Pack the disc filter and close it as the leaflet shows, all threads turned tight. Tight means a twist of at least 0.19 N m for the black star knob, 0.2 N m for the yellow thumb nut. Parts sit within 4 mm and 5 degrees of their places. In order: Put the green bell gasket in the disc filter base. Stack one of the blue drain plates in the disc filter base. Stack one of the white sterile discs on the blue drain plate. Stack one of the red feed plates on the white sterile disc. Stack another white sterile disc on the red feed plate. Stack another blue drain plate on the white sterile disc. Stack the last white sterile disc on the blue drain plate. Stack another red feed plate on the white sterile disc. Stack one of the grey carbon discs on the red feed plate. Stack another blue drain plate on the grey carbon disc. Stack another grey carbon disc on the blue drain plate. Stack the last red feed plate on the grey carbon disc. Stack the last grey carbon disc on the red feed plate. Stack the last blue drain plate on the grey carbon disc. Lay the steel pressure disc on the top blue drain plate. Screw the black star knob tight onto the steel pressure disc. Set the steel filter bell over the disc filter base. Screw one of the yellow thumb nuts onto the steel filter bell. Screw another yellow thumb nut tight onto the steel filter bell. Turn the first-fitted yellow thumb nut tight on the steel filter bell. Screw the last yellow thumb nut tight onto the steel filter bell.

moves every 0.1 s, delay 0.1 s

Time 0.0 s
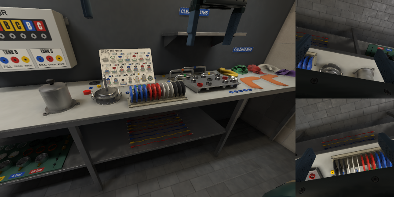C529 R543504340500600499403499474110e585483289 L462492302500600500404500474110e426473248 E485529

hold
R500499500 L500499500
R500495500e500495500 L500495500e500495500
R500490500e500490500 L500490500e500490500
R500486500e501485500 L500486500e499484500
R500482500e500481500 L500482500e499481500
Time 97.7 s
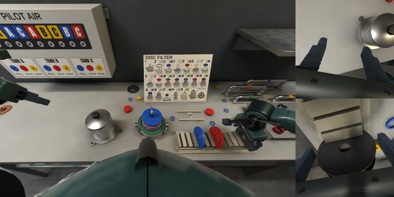C547 R613628311534594500499500600108e634547253 L401576322517591538591500459060e366546233 E500547

R500502500500500500460
R500500500500500500460
R500500500500500500490
R500500500500500500490
R500500500500500500490
hold
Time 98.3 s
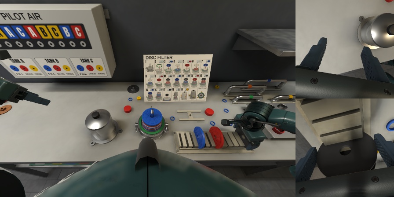C547 R613629311534594500499500600097e634547254 L401576322517591538591500459060e366546233 E500547

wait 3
R500491500
R500480500
R499464500
R498452500
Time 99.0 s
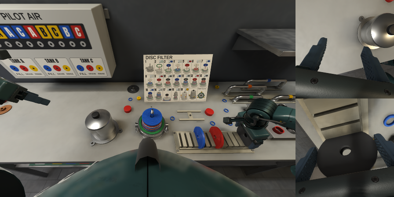C547 R613624311534594500499500600097e634546253 L401576322517591538591500459060e366546233 E500547

R493447501500500503500
R484451502500500507500
R468463505500500513500
R453477509500500519500
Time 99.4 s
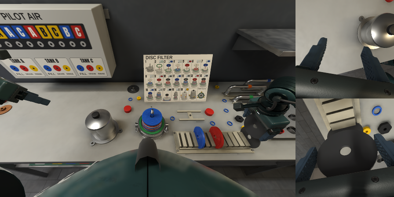C547 R608602312527596501499499600097e635541249 L401576322517591538591500459060e366546233 E500547

R442485511500500523500
R438488512500500525500e497503520
R437488512500499526500e496502521
R438489512500500526500
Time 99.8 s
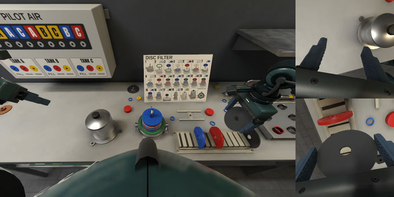C547 R584596315495600500499500600097e634543256 L401576322517591538591500459060e366546233 E500547

R437491512500500526500
R437493512500500526500
R438495512500500526500
R438497513500500527500
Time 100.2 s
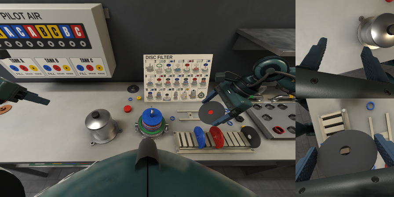C547 R557591320459591499498500600097e632545264 L401575322517591538591500459060e366546233 E500547

R438500513501500526500
R437502512501500526500e488519521
R439505512500500526500
R440507512500500526500
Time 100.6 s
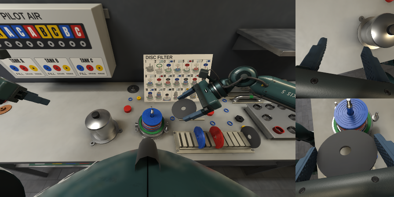C547 R531591324428569498498500600097e627552273 L401575322517591538591500459060e366546233 E500547

R441509512500501525500
R445510511501501523500
R459509508501501517500
R474506505500501511500
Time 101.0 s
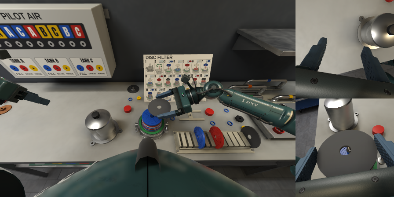C547 R507594329409541498498500600097e617567282 L401576322517591538591500459060e366546233 E500547

R488503502
hold
hold
hold
hold
